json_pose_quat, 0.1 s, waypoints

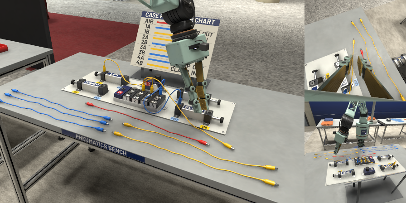R 905 -580 121, -13 -37 -92, -87 49 -8, 21. Camera 128 -725 567, 80 34 -49, 41 -91 3
{"arm": {"position": [0.905, -0.580, 0.121], "rotation": [0.151, 0.485, -0.851, 0.134], "gripper": 0.021}}

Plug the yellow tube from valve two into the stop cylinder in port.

{"arm": {"position": [0.904, -0.596, 0.108], "rotation": [0.224, 0.501, -0.817, 0.175]}}
